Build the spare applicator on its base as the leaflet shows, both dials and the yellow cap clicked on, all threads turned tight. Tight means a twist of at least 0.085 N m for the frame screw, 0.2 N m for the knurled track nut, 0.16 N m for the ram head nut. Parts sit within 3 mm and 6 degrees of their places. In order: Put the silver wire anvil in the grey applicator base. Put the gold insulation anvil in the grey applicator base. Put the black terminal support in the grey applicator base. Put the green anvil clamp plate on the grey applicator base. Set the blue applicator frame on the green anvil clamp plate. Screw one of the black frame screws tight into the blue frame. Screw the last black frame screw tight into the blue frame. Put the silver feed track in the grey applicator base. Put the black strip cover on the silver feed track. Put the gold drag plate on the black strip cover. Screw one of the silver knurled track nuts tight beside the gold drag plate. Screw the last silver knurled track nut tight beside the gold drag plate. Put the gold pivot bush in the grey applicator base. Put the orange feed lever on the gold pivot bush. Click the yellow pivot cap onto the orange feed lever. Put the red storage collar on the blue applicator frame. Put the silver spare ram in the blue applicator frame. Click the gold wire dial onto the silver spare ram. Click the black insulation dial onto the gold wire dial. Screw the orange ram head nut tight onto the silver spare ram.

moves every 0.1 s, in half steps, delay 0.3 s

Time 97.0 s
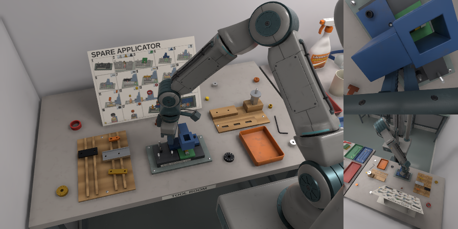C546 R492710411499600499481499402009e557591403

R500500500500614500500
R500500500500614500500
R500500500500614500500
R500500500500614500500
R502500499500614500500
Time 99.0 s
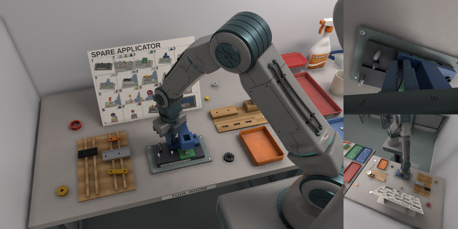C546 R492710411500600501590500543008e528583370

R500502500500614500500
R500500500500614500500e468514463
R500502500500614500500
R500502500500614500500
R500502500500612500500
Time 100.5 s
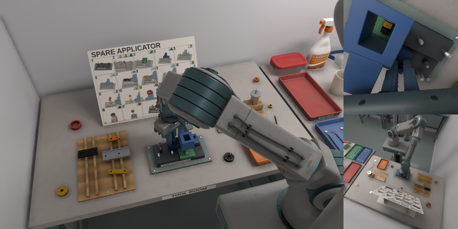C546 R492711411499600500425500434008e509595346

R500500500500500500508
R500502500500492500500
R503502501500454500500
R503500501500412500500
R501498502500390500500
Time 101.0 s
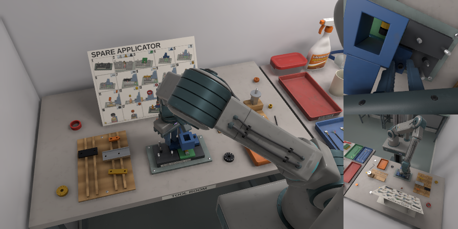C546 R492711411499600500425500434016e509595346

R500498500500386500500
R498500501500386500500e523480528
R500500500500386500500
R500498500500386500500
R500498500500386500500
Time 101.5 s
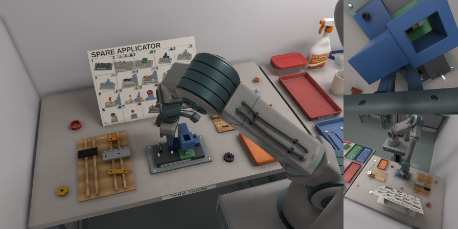C546 R492711411500600500498500400016e515590353

R500500500500388500500
R500500500500388500500
R500500500500386500500
R500500500500386500500
R500500500500386500500
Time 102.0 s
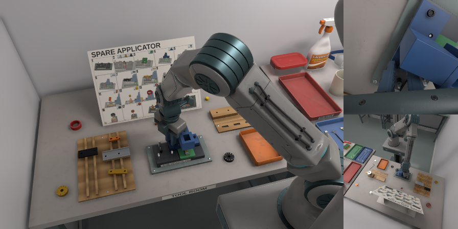C546 R492711411500600500584500446016e522585362

R500498500499386498500
R502500499499386498500e522494527
R500500500500388500500
R499500498500388500500
R500498500500386500500
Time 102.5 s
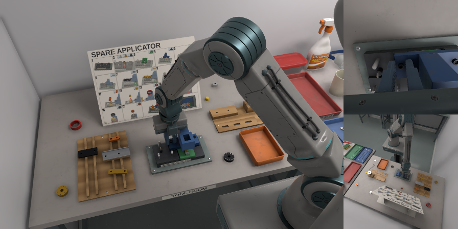C546 R492710411501600500590499544016e528583370

R502500499500386500500
R502500499500386500500
R502500499500386500500
R500500500500388500500
R500500500500388500500
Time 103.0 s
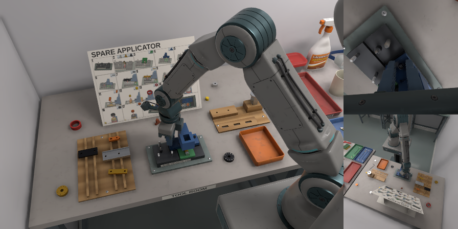C546 R492710411500600501509499600016e536582378

R500500500500386500500
R503500501499386498500e527506531
R503500501499386498500
R500500500500386500500
R500500500498388501500
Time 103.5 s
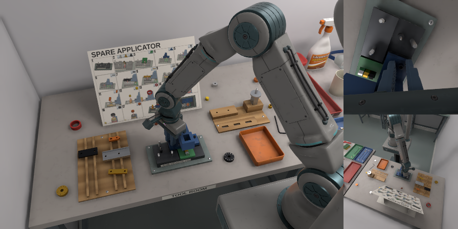C546 R492710411499600501420499560016e543583387

R500500500498388501500
R501500502500386500500
R500500500501386502500
R500500500500386500500
R500500500500386500500
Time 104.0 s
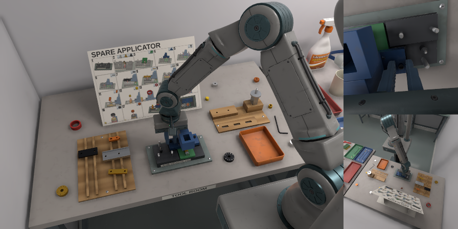C546 R492710411499600499407499463016e551587397

R500500500500394500500e534530540
R502500499500432500500
R501500502
hold
R500500500498500501484
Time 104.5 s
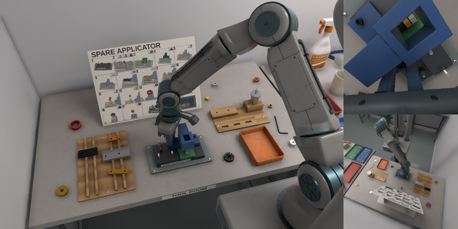C546 R492710411499600499479499402016e558593406

hold
hold
hold
hold
hold
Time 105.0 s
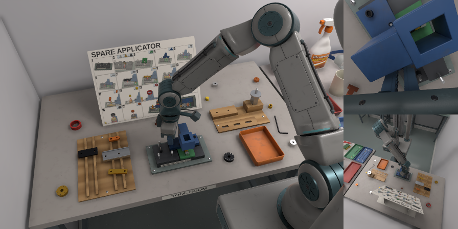C546 R492710411499600499484499401009e559593406

R500500500500546500500
R502500499500592500500
R502500499500614500500
R502500499499614498500
R502500499499614498500
R502500499501614497500
R502500499501614497500
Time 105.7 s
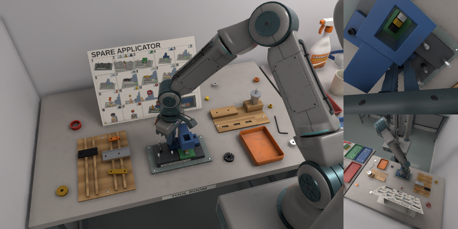C546 R492710411498600499430498429009e554589400

R502500499500614500500
R502500499500614500500
R502500499499614498500
R502500499499614498500
R502500499499614498500
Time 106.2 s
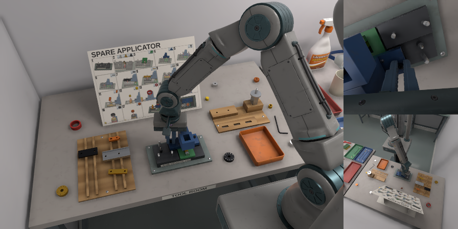C546 R492710411498600500403498524009e547584391

R502500499499614498500
R502500499499612498500
R500500500499612498500
R500500500499614498500
R500500500500614500500
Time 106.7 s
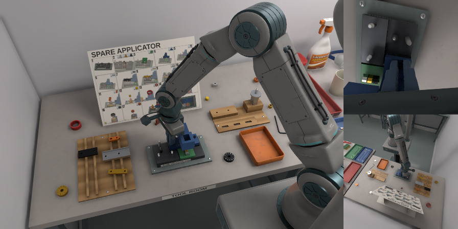C546 R492710411499600500470499595009e539582383

R500500500500614500500
R500500500500614500500
R500500500500614500500e467504461
R500500500500612500500
R500500500499612498500
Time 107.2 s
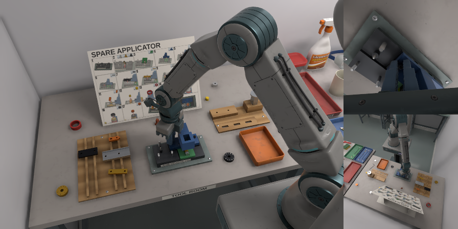C546 R492711411500600500566500575009e532582375

R500500500499614498500
R500500500500614500500
R500500500502614499500
R500500500502612499500
R500500500500612500500
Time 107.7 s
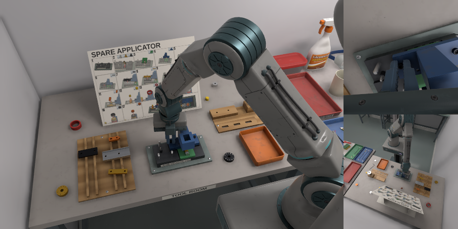C546 R492711411500600499599500483009e525584366

R500500500500614500500
R500500500500614500500
R500500500500614500500
R500500500500614500500
R500500500500614500500e469524462
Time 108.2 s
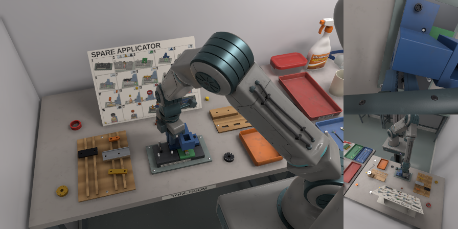C546 R492711411500600499537499407008e518587357

R500500500500614500500
R500500500502606499500
R500500500502568499500
hold
hold
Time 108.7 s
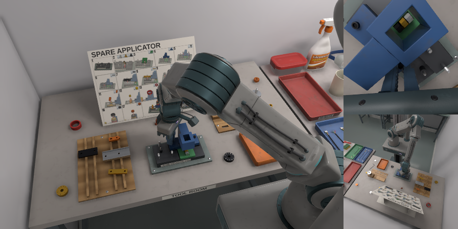C546 R492711411499600499440499420009e511593349

hold
R500500500500500500510
R500500500500500500508
hold
hold
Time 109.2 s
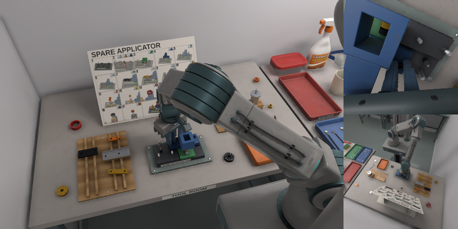C546 R492711411499600500425500434014e510594348

R503500501500476500500
R503500501500432500500
R501500502500398500500
R500500500500388500500
R499500498500386500500
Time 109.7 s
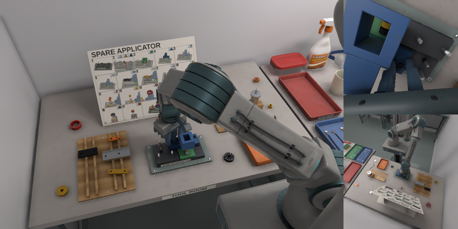C546 R492711411499600500434500425017e512592350

R500498500500386500500
R499498503500386500500
R498500501500386500500
R499500498500386500500e521488529
R500500500500386500500
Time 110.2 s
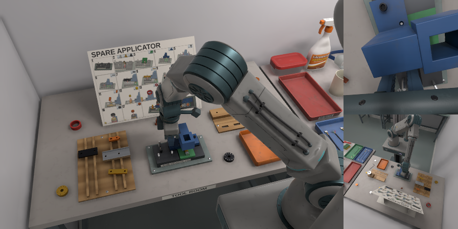C546 R492711411500600500528500404017e519587358

R502500499500386500500
R500500500500386500500
R500498500500388500500
R500500500500388500500
R500500500500386500500
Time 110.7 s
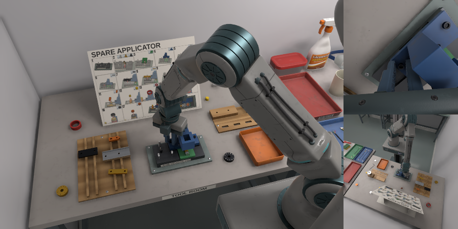C546 R492711411500600500597500474017e525584367

R502500499500386500500
R502498499500386500500
R500500500500386500500
R500500500500386500500
R500500500500388500500
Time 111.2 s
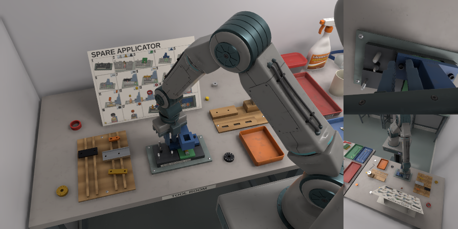C546 R492711411500600500572500569017e533582375

R502500499500388500500
R502500499500386500500
R502500499500386500500e525504527
R500500500500386500500
R500500500500388500500
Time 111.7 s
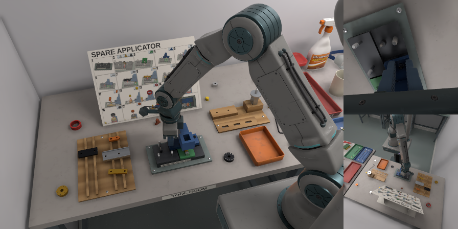C546 R492711411499600500479500598017e540583384

R501500502500388500500
R503500501500386500500
R502500499500386500500
R500500500500386500500
R500500500500386500500
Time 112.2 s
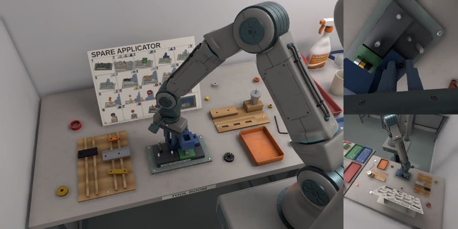C546 R492711411499600500403499523017e547585392

R501500502500386500500
R500500500500388500500
R500500500498388501500
R500500500498386501500
R501500502500410500500
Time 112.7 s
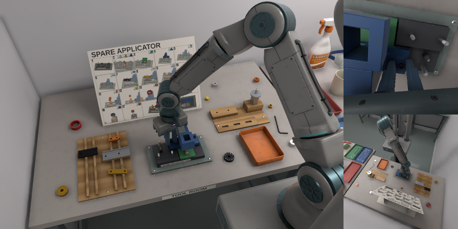C546 R492710411499600500423499436017e555590401

R500500500500454500500
Re507508508
hold
R500500500501500502484
hold
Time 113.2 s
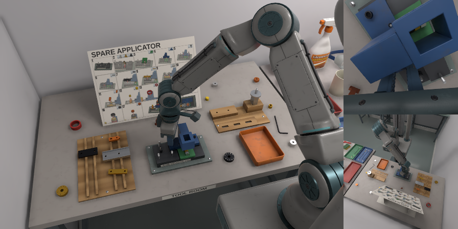C546 R492710411499600499484499401017e559594407

hold
hold
hold
hold
R500500500500546500500
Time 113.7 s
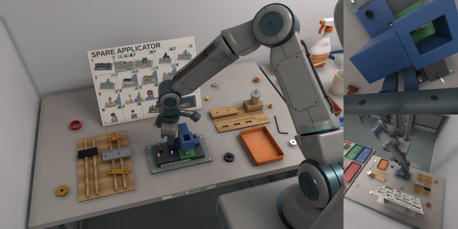C546 R492710411499600499484499401008e560594407

R500500500500592500500
R500500500500614500500
R500500500500614500500
R500500500500614500500
R500500500500614500500
R500500500500614500500
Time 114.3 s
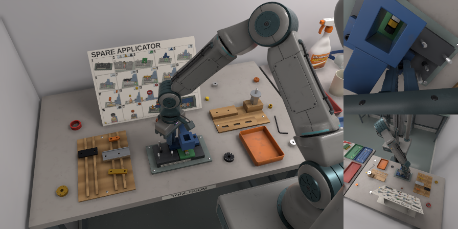C546 R492711411499600500423499437008e555590401

R500500500500614500500
R502500499500614500500
R502500499500614500500
R502500499500612500500
R502500499499612498500
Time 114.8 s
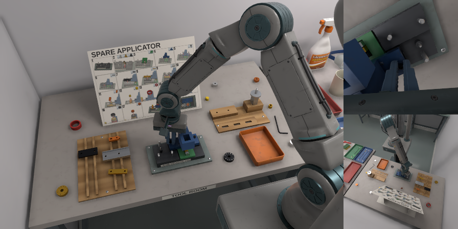C546 R492711411499600500406499534008e547585393

R502500499499614498500
R502500499500614500500
R502500499500614500500
R502500499500614500500
R502500499500614500500e467498461
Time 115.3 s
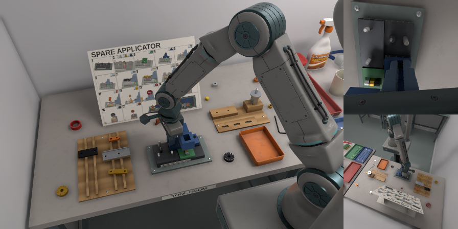C546 R492711411499600500479499598008e540583384

R502500499500614500500
R502500499499614498500
R502500499499614498500
R500500500500614500500
R500500500500614500500
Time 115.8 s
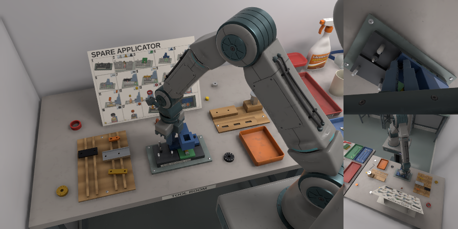C546 R492711411500600500573500568008e533582375

R500500500499612498500
R500500500499612498500
R500500500500614500500
R500500500500614500500
R500500500500614500500
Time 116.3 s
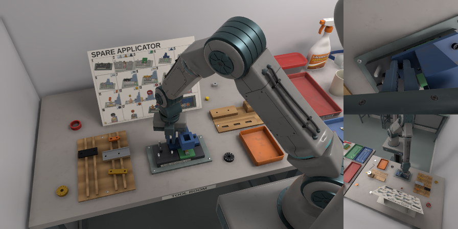C546 R492711411500600500596500474008e526584367

R500500500500614500500
R500500500500614500500
R500500500500614500500
R500500500500616500500e469522462
R502500499500616500500
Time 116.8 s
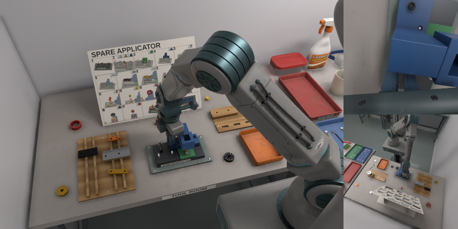C546 R492711411500600500528500404009e519587359

R502500499500614500500
R502500499500606500500
R500500500500570500500
hold
R500500500500506500500
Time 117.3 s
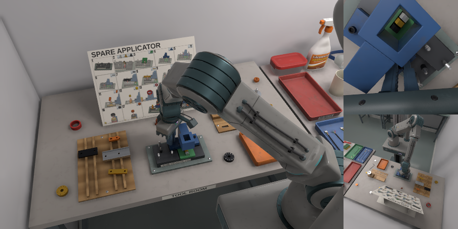C546 R492711411499600500434499425009e512592350

hold
hold
R500500500500500500510
R500500500500500500508
R500496500
R495474498500490500503
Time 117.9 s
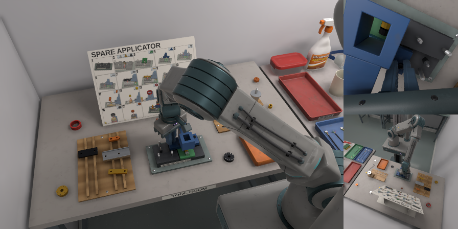C546 R492711411499600500425499434014e511593349

R482450496500476500513
R452444493500454500500
R421460487499438498507
R401488483499436498500
R395512481500440500508e468540500
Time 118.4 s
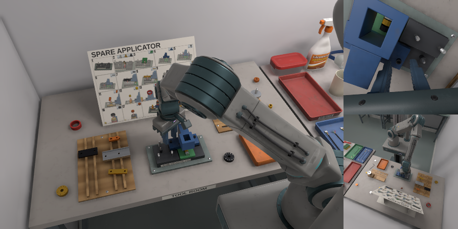C546 R489704411499600500433499425030e514589347

R393524482500444500500
R391526482500444500508
R392528483501442502500
R399528484501440502503
R414530487501452502500
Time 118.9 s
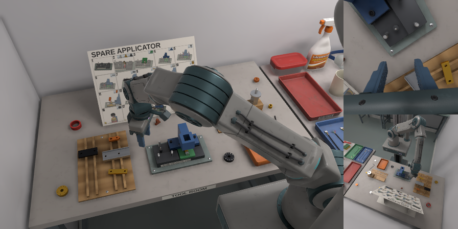C546 R463704406501600500482500402053e506599347

R434528489498468501500
R465518495498484501500
hold
R500498500501500502500
hold
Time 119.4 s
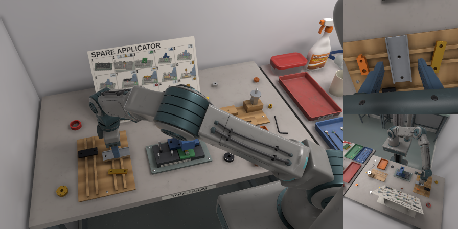C546 R441711403500600499523499403056e500613352

R500502500
R500518500
R501534502501502502500
R499534503
R499520503
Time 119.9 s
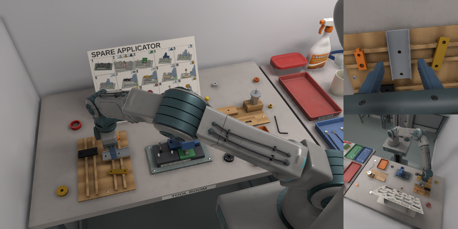C546 R441712403500600500524500403056e500613352

R500508500
hold
hold
R500500500500500500460
R500500500500500500460
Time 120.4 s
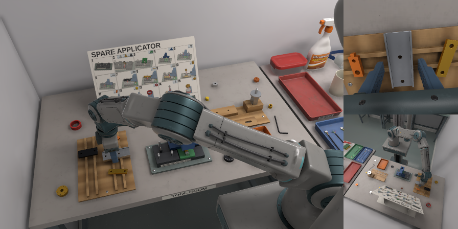C546 R440718403499600500523500403056e499616352

R500500500500500500460
hold
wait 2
R500480500
R503456501
R513434499
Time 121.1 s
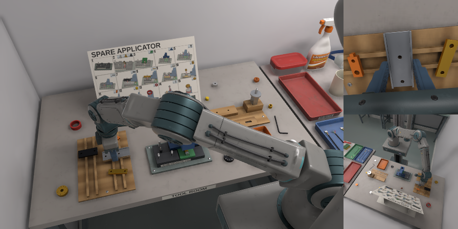C546 R440718403499600500523500403040e499616352

R528424496
R553432493
R576448489e539424471
R596472487
R602488486
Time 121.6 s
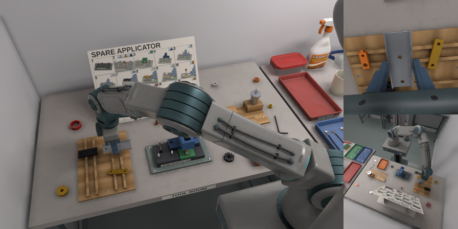C546 R446703402499600500523501403040e504603349

R605498486
R602500486
R598504486
R590510488
R564516491
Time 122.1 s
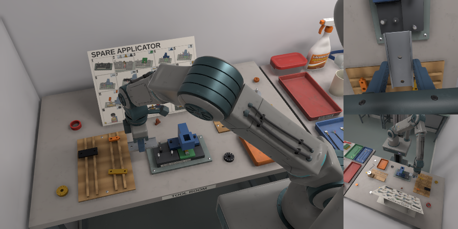C546 R472700399499600500523501403040e516586345

R536518495
R515518498
R504516500
R500508500
hold
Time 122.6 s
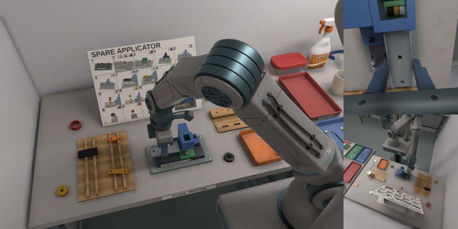C546 R486704397499600500523501403040e521581346

hold
R508498502
R514498504
R516498505
R513500502
R508504502
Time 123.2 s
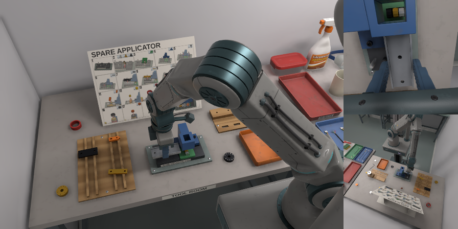C546 R487705397499600500523501403040e520582347

R504508500
R503514501
R500518500
R500518500
R500514500
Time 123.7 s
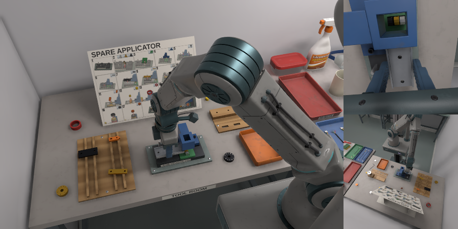C546 R489707397499600500523501403040e520582348

R500508500
hold
hold
hold
R500506500
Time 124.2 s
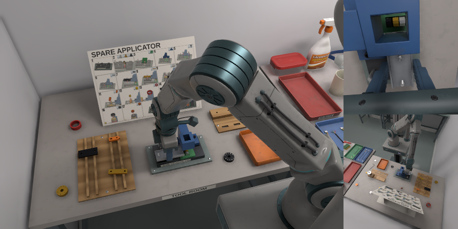C546 R489710398499600500523501403040e519584349

R500512500
R500514500
R500508500
R500504500
hold
hold
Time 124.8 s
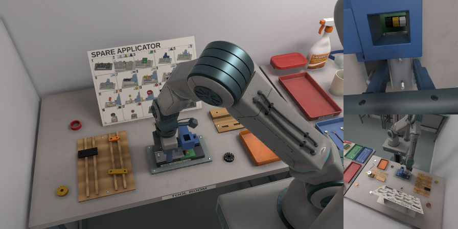C546 R489713398499600500523501403040e518585350

R500500500500500500510
R500500500500500500507
hold
hold
R502490499
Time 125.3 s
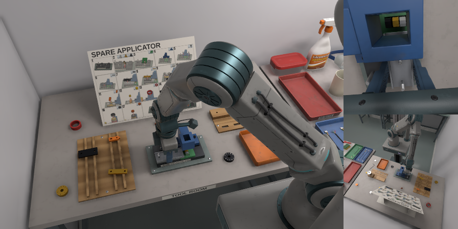C546 R489713398499600501523501403047e518585350

R502474499
R502452499
R500436500
R500436500
R500448500499500498500
R500466500
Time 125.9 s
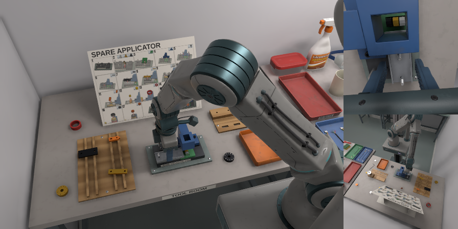C546 R489706397499600501523501403047e522581347

hold
hold
hold
R500500500
B496500504
